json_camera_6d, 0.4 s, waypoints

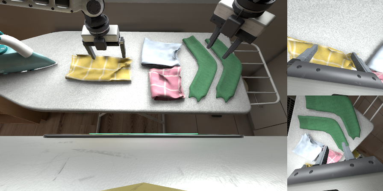R 220 -137 402, 0 41 91, 70 65 -29, 43. L -137 -156 536, 0 41 91, 100 0 0, 109. Base. Head 0 66. Camera 1323, 0 -41 -91
{"right": {"position": [0.220, -0.137, 0.402], "rotation": [0.713, -0.641, 0.286, 0.702, 0.650, -0.291], "gripper": 0.043}, "left": {"position": [-0.137, -0.156, 0.536], "rotation": [0.000, -0.913, 0.409, 1.000, 0.000, -0.001], "gripper": 0.109}, "base": [0.000, 0.000, 0.000], "head": [0.000, 1.150]}

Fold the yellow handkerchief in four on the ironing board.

{"right": {"position": [0.220, -0.137, 0.402], "rotation": [0.713, -0.641, 0.286, 0.702, 0.650, -0.291], "gripper": 0.043}, "left": {"position": [-0.147, -0.165, 0.513], "rotation": [0.000, -0.913, 0.408, 1.000, -0.001, -0.001], "gripper": 0.097}, "base": [0.000, 0.000, 0.000], "head": [0.000, 1.149]}
